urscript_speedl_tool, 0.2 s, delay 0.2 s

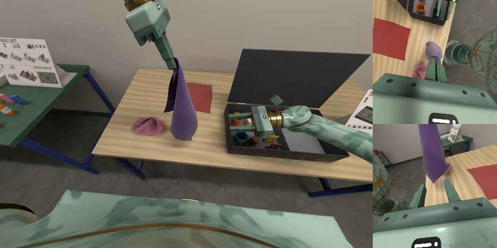R 178 394 280, -96 27 10, 11 0 99, 45. L -38 174 316, 34 94 -3, -10 0 -99, 2. Base. Head 5 55. Camera 605, 0 82 57, 100 0 0

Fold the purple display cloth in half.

speedl(in_tool([0.000, 0.000, 0.000, 0.00, 0.00, 0.00]), a=5) # right
rq_move(150) # right
speedl(in_tool([0.000, 0.000, 0.000, 0.00, 0.00, 0.00]), a=5) # left
rq_move(255) # left
set_base([0.000, 0.000, 0.00])
set_head([0.00, 0.00])
